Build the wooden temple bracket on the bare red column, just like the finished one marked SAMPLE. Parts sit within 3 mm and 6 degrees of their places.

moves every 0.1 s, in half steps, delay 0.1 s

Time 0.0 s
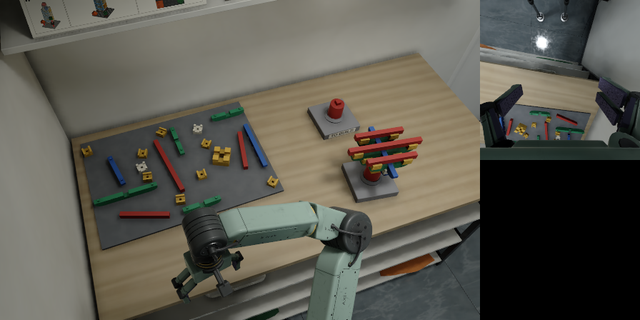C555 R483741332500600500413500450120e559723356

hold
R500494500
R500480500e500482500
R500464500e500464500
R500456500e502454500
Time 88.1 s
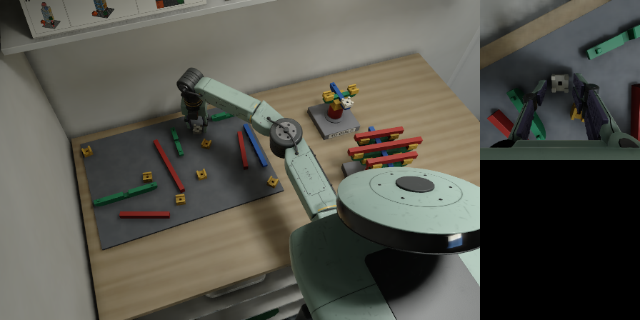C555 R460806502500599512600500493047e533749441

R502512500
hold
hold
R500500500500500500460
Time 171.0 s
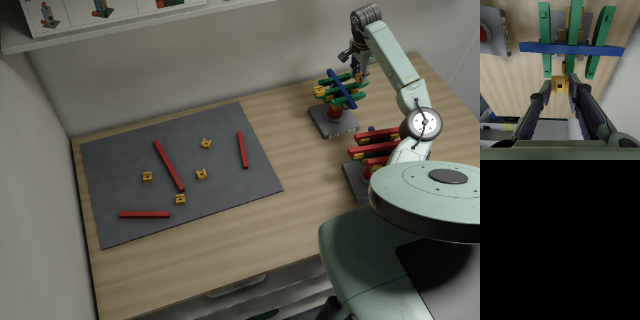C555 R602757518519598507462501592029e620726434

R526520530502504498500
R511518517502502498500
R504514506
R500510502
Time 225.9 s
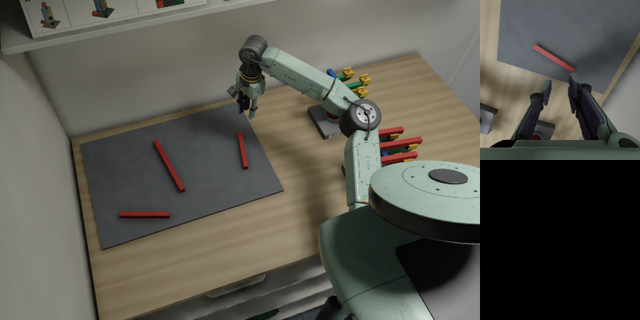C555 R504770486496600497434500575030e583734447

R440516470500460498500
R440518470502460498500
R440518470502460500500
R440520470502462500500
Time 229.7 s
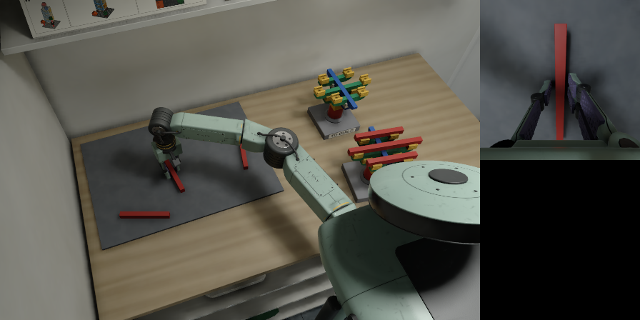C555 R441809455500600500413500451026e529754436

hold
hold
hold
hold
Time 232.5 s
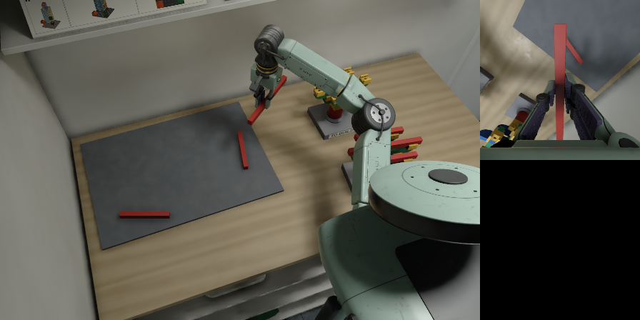C555 R522759489499600500416499554015e592730445

R602482542500534498500
R604482543500534500500
R605484545500534500500
R603488545500534500500
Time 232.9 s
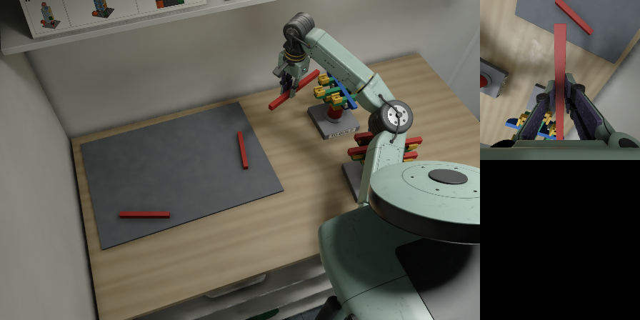C555 R540756497500600500430500571015e603728442

R603492545500532498500
R602494542500530498500
R600496542500528498500
R594498540502526498500
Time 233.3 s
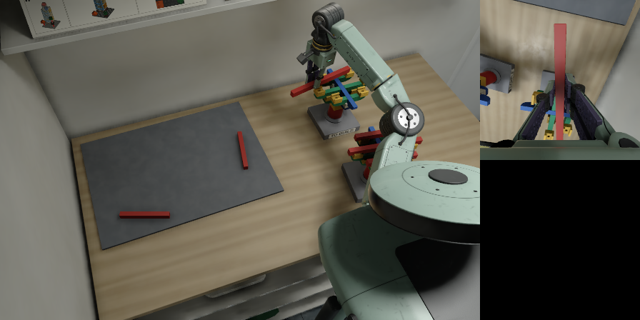C555 R564754508500600500450500587015e610727439

R580504533502520498500
R566508528502516498500
R549516521500512500500
R531520514500510500500
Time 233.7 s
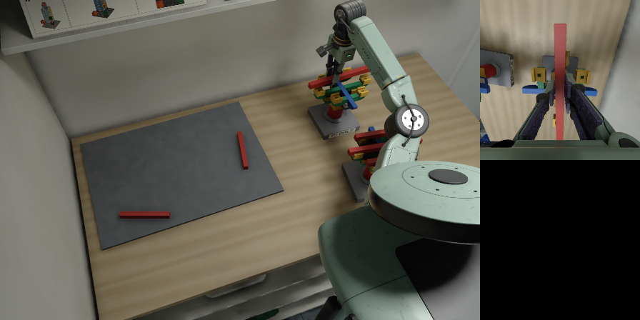C555 R580755515500600500463500593015e613727438

R516520507
R506514502
R500508500
R500506500
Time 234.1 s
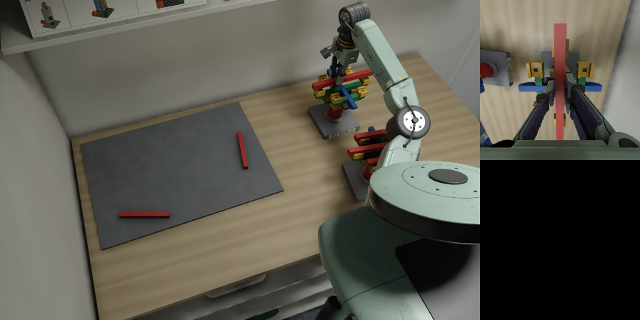C555 R583759516500600500466500594015e615729438

hold
hold
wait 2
R498502500
R500506500
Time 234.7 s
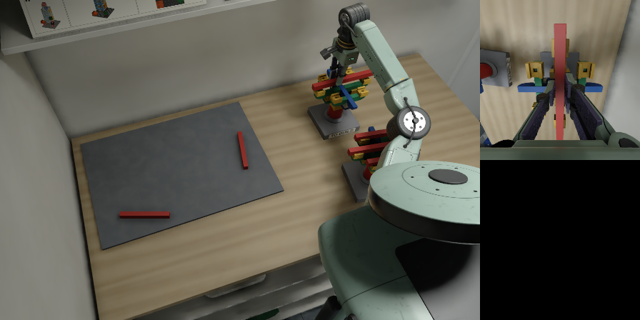C555 R583759516500600500466500594015e615730438

R500508500
R500508500
R500508500
R500508500
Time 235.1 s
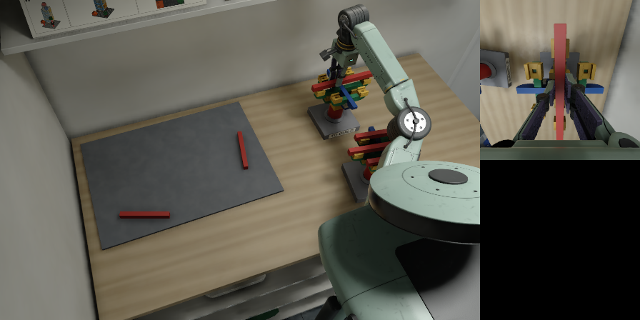C555 R582761516500600500466500594015e616730438

R500506500
R500506500
R500506500
R500508500
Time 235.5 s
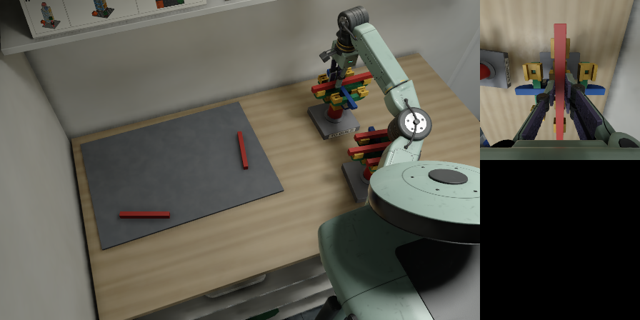C555 R582762516500600500466500594015e617731438

hold
hold
hold
R500500500500500500510
hold
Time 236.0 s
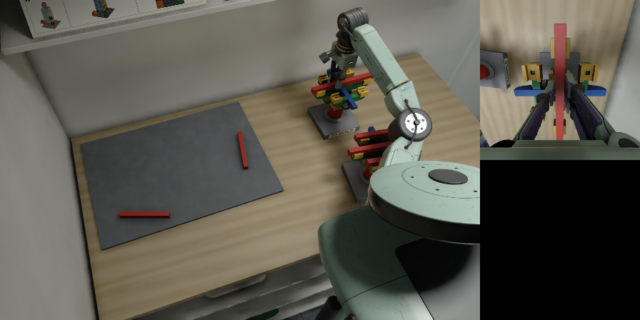C555 R582763516500600500466500594015e617732438

hold
hold
hold
hold
R500484500
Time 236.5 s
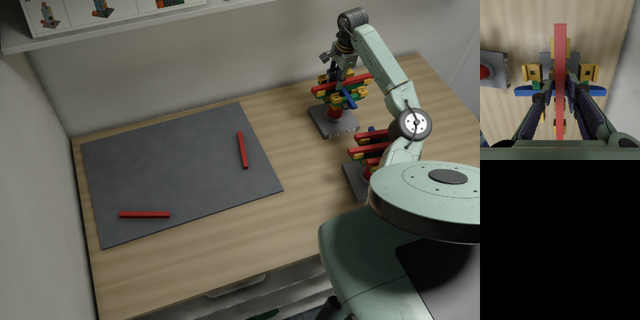C555 R582763516500600500466500594025e617732438

R498468500
R492460498500496500500
R484466493500492500505
R465476484500488498500
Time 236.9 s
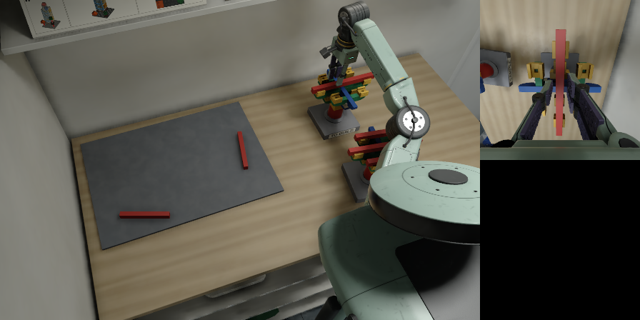C555 R581757515500600500464500593025e615729438

R445484475498482498500
R424490465496472498500
R410496460496466500500
R404504458496462500500
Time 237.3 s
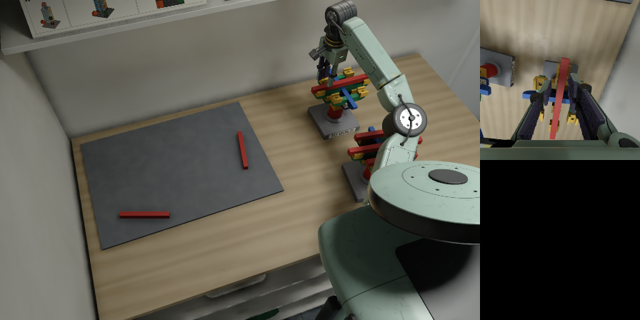C555 R569754510501600499450502587030e612727438

R406510458496462498500
R410514458498460498500
R410518458498460498500e472492506
R416520463496460498500e468492506
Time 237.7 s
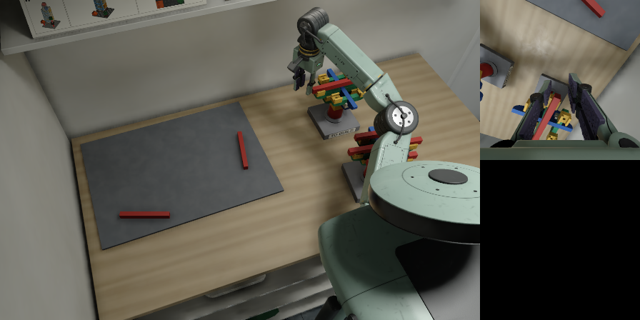C555 R550756501503600498428504570030e607727440

R416522463496460498500
R420526465496462500500
R420530463498462498500
R422532465498462498500
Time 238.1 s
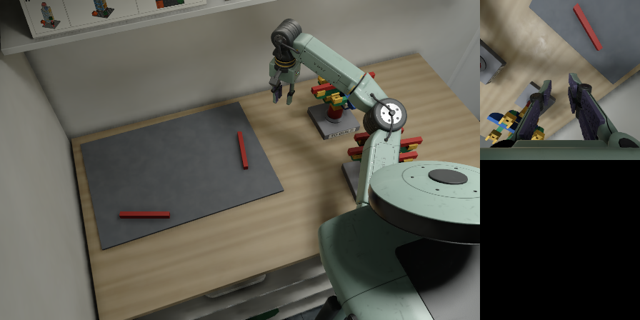C555 R533761493506600497412507547030e599727442

R420538463498460498500
R422546465498460498500
R424550465500462496500
R424560467500462498500
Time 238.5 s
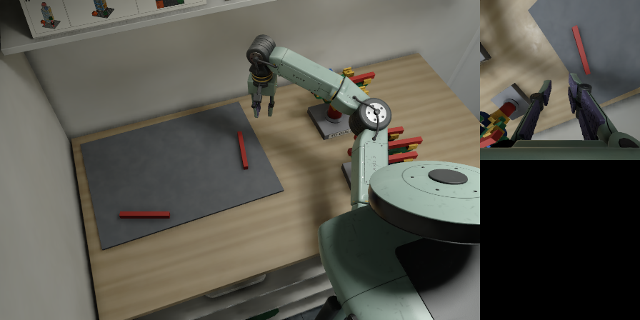C555 R517770486509600498403509520030e590731445

R430566470500462498500e459518509
R443574474500466498500e470508504
R461570482500472498500
R477564489500480498500
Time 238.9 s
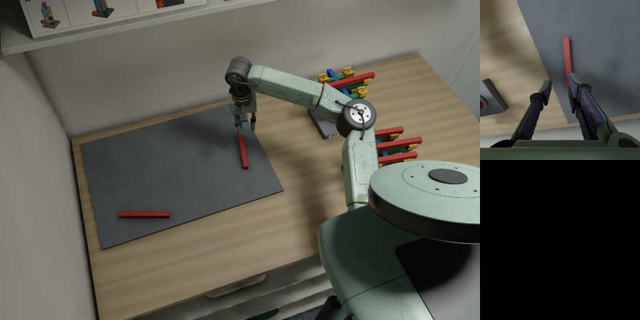C555 R504784479512599501401512495030e582734447

R488552495500484500500
R494538498
R498526500500496500500
R500514500
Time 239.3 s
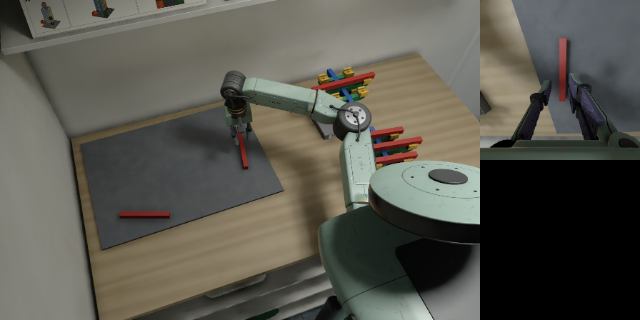C555 R502793478512599502402512486030e580739449

R500506500
hold
hold
R500500500e498490498
Re499470492
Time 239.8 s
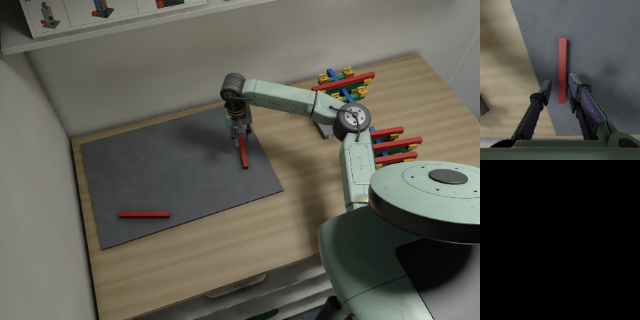C555 R502795478512599502402512485030e580739449

Re497454488
Re495450486
Re497464488
hold
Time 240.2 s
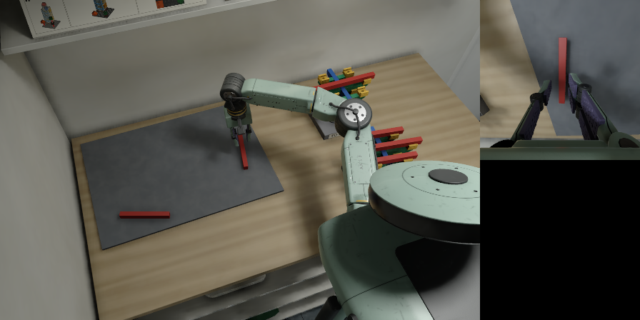C555 R502795478512599502402513485030e579732447

hold
hold
R500520500
R502542500
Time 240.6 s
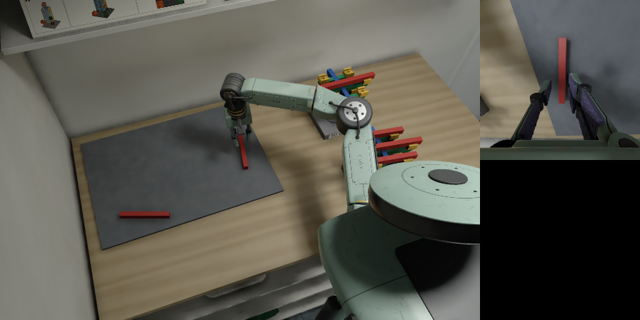C555 R502795478512599502402512485030e579730446

R502558500498500500500
R500556502
R500546500
R500534500
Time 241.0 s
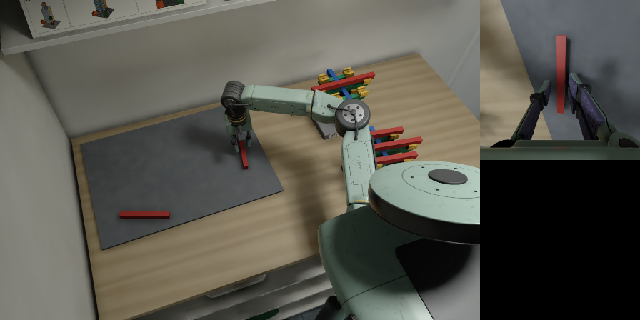C555 R502805479512599502402512485030e579735447

R500518500
hold
hold
R500500500500500500470
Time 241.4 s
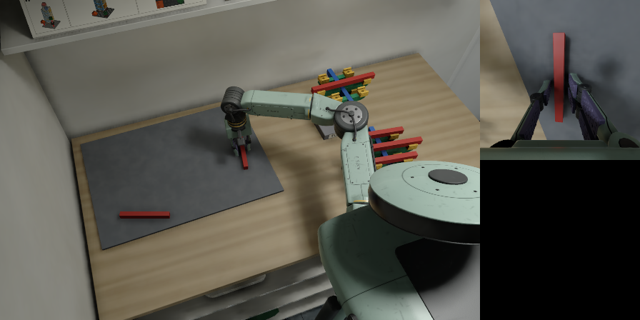C555 R502809478512599502402512485030e579737448

hold
hold
hold
hold
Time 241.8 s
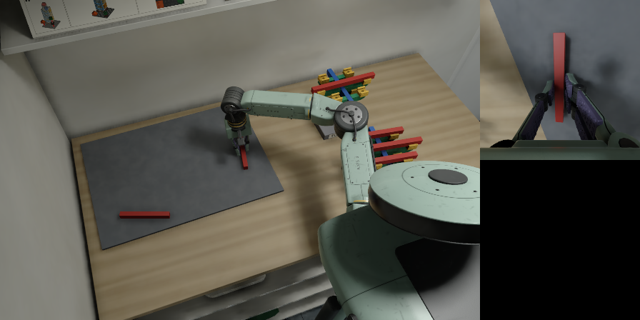C555 R502809478512599502402512485016e579737448

hold
hold
hold
hold
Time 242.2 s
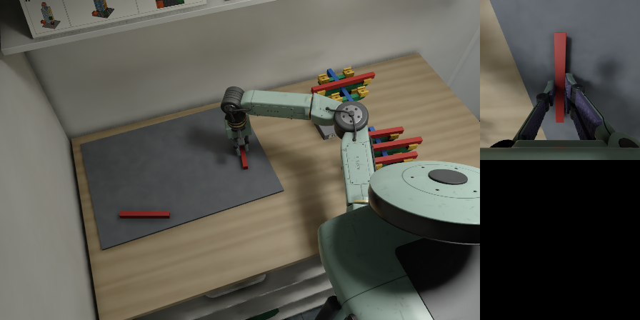C555 R502809478512599502402512485015e579737448

hold
R500478500500504502500
R502456500500510502500
R506430502500516502500
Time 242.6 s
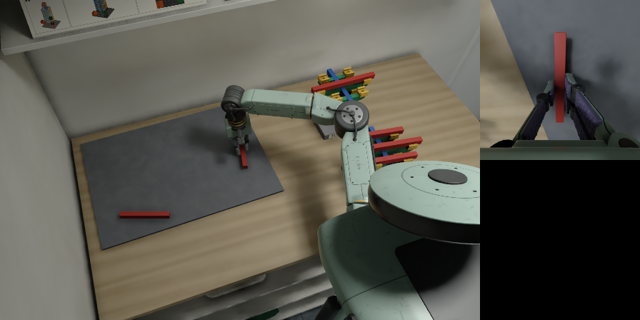C555 R502807478511599501401512487015e579736448

R510416503500520502500
R520402505500526502500
R529394510500530502500
R541398513500532502500e527468486
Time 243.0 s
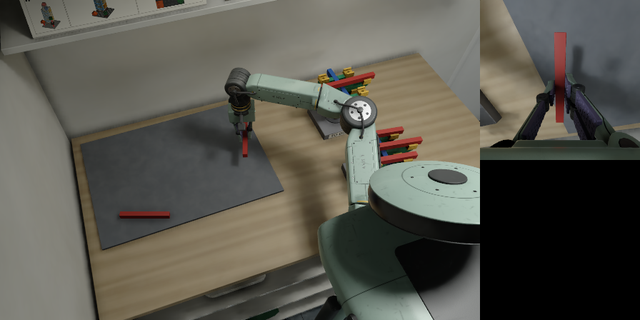C555 R505789479510600500401510503015e582729445

R553400515500536502500e535474486
R565412520500538502500
R575418523500538502500
R585430525500538502500
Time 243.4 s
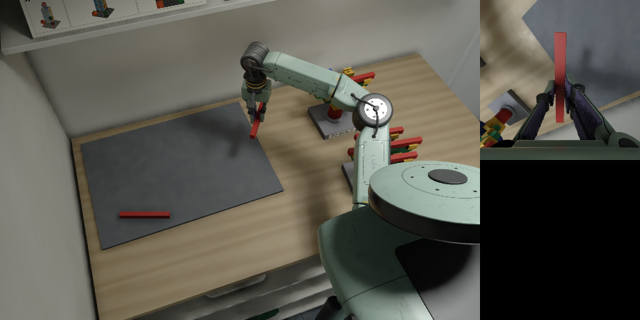C555 R516769483507600498404508528015e589722442

R590438528502538502500
R594450528502538502500e557488480
R598458528502540502500e557500484
R604468531500540502500e557502482
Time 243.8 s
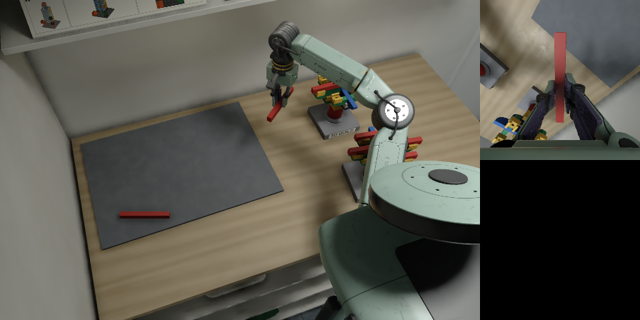C555 R535757489505600497415505553015e600717437

R608474533502540502500
R608480533502538502500
R608486533502538500500
R608494533502536500500
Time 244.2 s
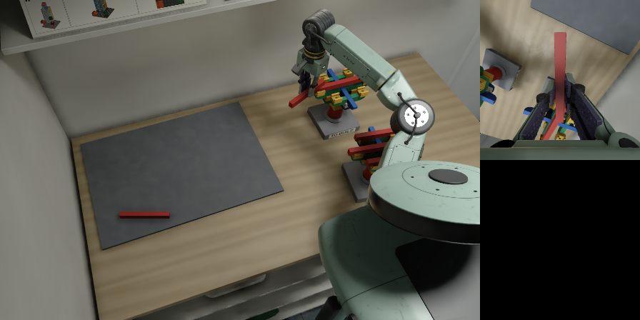C555 R557752495501600497434503575015e612716433

R608500533504534500500
R606506531504532500500
R598512528502530500500
R585516525502524500500
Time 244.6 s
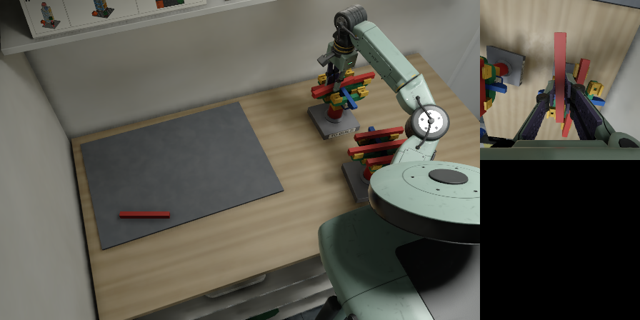C555 R579752502500600499454501589015e621717428

R569518522502518500500
R551520515502514500500
R535522510502510500500
R518520505
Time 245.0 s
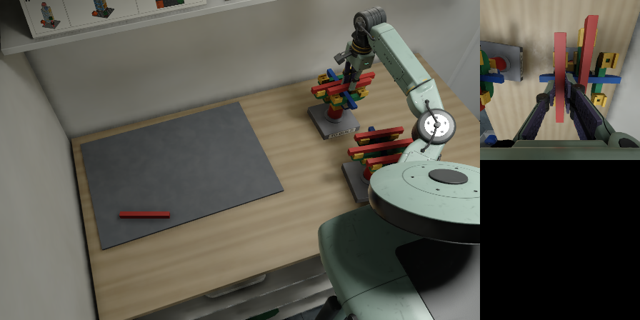C555 R592756506500600500465500594015e626720427

R506516502
R500510500
hold
hold
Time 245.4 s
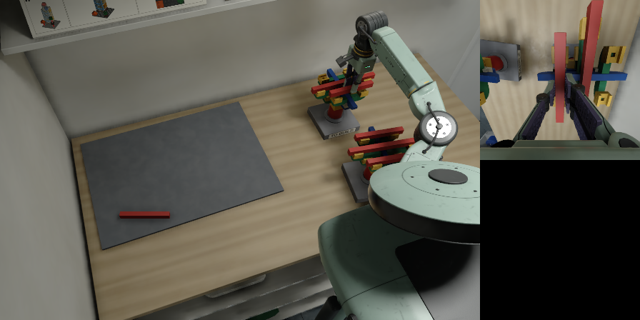C555 R594759507500600500466500594015e628721426

R498500500
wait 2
R502502500500502500500
R502506500
R502510500
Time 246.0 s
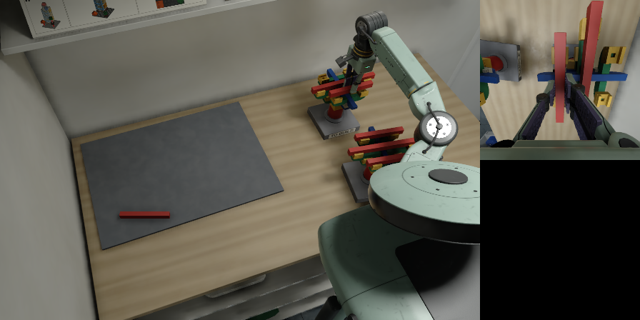C555 R593759507500600500467500594015e628722426

R500510500
R500508500
R500508500
R500508500
